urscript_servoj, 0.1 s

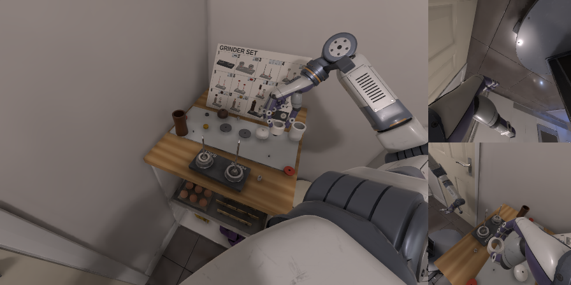R joints -32 67 58 107 117 -100 -25, 319 -444 1068, -25 26 -93, 72 69 0, 32, tips 15 23 124, 24 70 125, 7 70 125, -10 43 56, -22 42 51. L joints 20 33 -83 81 58 -92 70, 118 216 583, -98 2 -21, -20 -46 87, 96, tips 15 12 123, 21 -106 124, 4 -106 125, -13 -107 122, -28 -104 102. Torso joints 701. Base. Head -37 47. Camera 114 -48 1413, 55 -41 -73, -60 -80 0
servoj([-0.5508, 1.1738, 1.0170, 1.8738, 2.0406, -1.7397, -0.4432]) # right
rq_move(170) # right
set_thumb([0.015, 0.023, 0.124]) # right
set_index([0.024, 0.070, 0.125]) # right
set_middle([0.007, 0.070, 0.125]) # right
set_ring([-0.010, 0.043, 0.056]) # right
set_little([-0.022, 0.042, 0.051]) # right
servoj([0.3419, 0.5826, -1.4419, 1.4053, 1.0118, -1.6054, 1.2213]) # left
rq_move(0) # left
set_thumb([0.015, 0.012, 0.123]) # left
set_index([0.021, -0.106, 0.124]) # left
set_middle([0.004, -0.106, 0.125]) # left
set_ring([-0.013, -0.107, 0.122]) # left
set_little([-0.028, -0.104, 0.102]) # left
set_torso([0.701])
set_base([0.000, 0.000, 0.0000])
set_head([-0.6450, 0.8196])

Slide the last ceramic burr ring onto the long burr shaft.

servoj([-0.5698, 1.1575, 1.0616, 2.0465, 1.9942, -1.6055, -0.1676]) # right
rq_move(210) # right
set_thumb([0.018, 0.049, 0.116]) # right
set_index([0.022, 0.056, 0.122]) # right
set_middle([0.006, 0.059, 0.121]) # right
set_ring([-0.010, 0.042, 0.056]) # right
set_little([-0.021, 0.041, 0.052]) # right
servoj([0.3417, 0.5824, -1.4419, 1.4045, 1.0118, -1.6048, 1.2206]) # left
set_base([0.000, 0.000, 0.0002])
